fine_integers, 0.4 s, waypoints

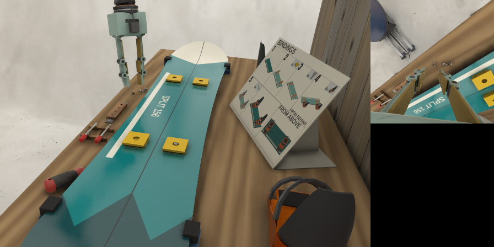R 413 -737 32, -18 -16 -97, 69 -73 -1, 46. Base. Camera -772 -1078 483, 88 10 -46, 14 -99 7
41264,-73670,3233,28236,11254,-3507,4603,0,0,0

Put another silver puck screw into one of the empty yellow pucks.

40907,-74180,3757,29233,11653,377,4603,-10,-45,-1
